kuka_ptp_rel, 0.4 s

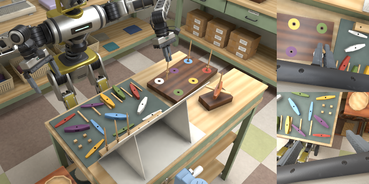R joints 117 82 -83 125 -74 94 22, 356 -298 277, 34 16 -93, 42 -91 0, 110. L joints 119 63 -108 116 -95 77 56, 466 271 204, 41 2 -91, 4 -100 0, 5. Torso joints 379. Base. Camera 1229 -530 964, -58 46 -67, 62 78 0

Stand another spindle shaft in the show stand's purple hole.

L: PTP_REL {A1 1.52, A2 18.63, A3 1.78, A4 3.83, A5 -0.41, A6 4.09, A7 -14.72}
L: GRIP(0.0)
